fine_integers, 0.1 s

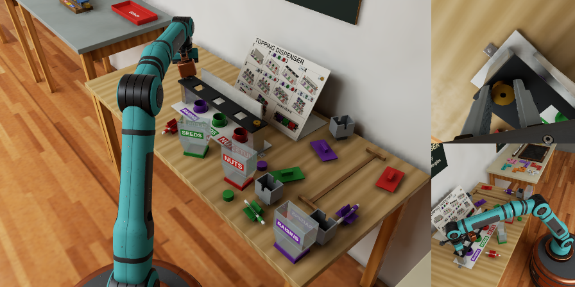R 667 646 140, 0 0 -100, 86 -52 0, 27. Base. Camera -52 -683 1000, 41 65 -64, 82 -56 -4
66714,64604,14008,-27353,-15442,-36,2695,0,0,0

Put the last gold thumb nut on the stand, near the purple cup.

66700,64642,14043,-27343,-15470,-28,3695,-9,5,5
